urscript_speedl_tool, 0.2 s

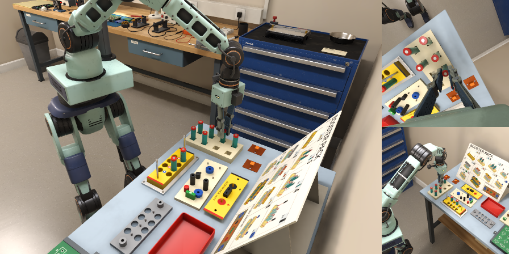R 131 572 823, 0 100 1, 77 -1 64, 17. Base. Camera 1488, 1 56 83, 100 -3 0

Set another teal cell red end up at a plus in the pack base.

speedl(in_tool([0.000, 0.000, -0.020, 0.00, 0.00, 0.00]), a=5)
rq_move(239)
set_base([0.000, 0.000, 0.00])
